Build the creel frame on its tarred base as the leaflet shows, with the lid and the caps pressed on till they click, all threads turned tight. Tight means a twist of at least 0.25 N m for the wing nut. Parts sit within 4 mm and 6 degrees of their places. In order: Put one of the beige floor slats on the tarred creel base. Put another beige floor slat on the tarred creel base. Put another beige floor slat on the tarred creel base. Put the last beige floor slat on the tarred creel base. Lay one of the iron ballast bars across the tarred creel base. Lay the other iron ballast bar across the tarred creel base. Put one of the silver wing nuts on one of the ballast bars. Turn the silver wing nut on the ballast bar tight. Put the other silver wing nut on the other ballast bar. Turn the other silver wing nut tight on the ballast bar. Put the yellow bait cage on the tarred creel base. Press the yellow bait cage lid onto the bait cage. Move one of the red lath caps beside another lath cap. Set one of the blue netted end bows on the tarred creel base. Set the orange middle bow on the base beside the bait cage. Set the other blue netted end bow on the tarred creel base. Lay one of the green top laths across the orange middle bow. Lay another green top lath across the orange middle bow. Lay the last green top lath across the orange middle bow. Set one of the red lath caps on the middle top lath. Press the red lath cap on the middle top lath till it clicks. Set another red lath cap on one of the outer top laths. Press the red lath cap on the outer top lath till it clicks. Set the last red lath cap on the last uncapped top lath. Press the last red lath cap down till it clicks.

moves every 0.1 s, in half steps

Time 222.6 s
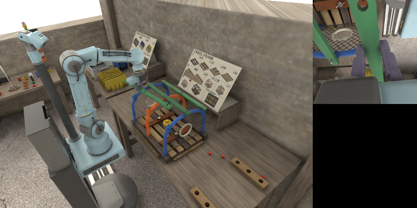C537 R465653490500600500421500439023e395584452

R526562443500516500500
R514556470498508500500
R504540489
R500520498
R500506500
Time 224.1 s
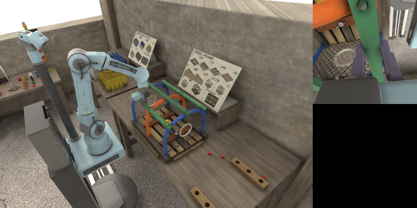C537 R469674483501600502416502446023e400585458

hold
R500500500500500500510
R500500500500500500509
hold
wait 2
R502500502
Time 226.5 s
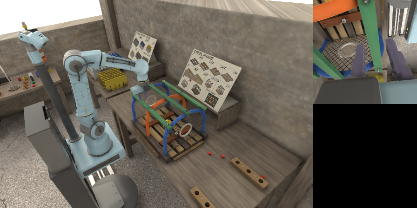C537 R470662482501600502416502446032e398584453

B500473500
B501464500
R500500500 B501456499
B500450499
B500444499
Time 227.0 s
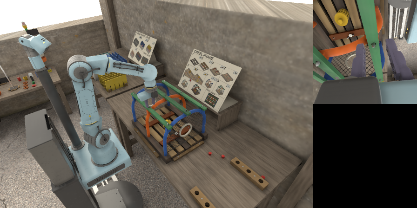C537 R481662464501600502416502446032e409584435

B500441500
B500438500
B501435499
B501433499
B500435499
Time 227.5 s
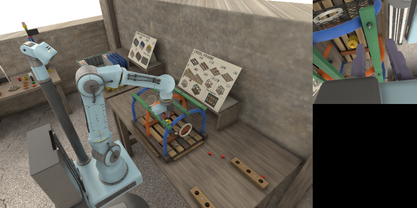C537 R502662431501600502416502446032e428584406

B500437500
B501440500
B501445499
B500451499
B500458500
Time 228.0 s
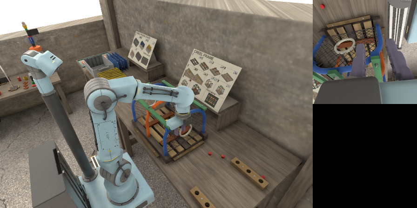C537 R519662405501600502416502446032e445584379

B500465500
B501473500
B501482500
B499492500
hold
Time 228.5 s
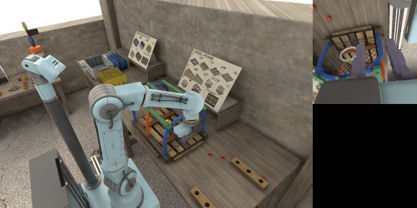C537 R524662396501600502416502446032e452584368

hold
hold
hold
hold
R511512504
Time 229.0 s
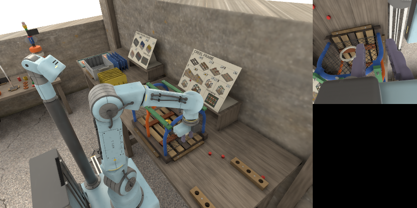C537 R525662397501600502416502446032e452584368

R522526511
R540546520
R552558524
R561568529
R566572532
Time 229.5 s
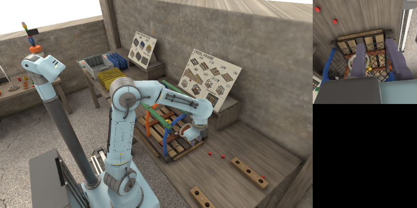C537 R538677403501600501416501446032e465588384

R568572534500500500500
R568570534
R568570534
R570570534500500500500
R570566536
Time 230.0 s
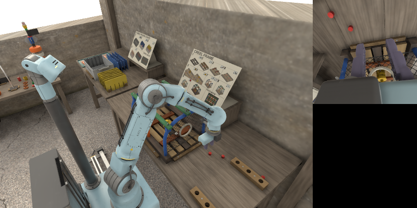C537 R555695411500600501416500447032e486600401

R570566536
R573568537
R572568535
R568570534500500500500
R562574533
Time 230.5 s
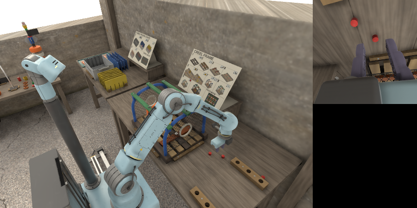C537 R576715421500600500415500447032e506619412

R548578525
R531576516
R513558508
R505540503
R500518502
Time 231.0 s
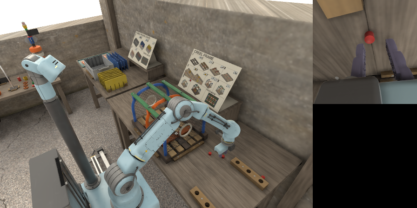C537 R582732424500600500415500447032e516633416

R500506500
hold
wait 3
R498500502
hold
hold
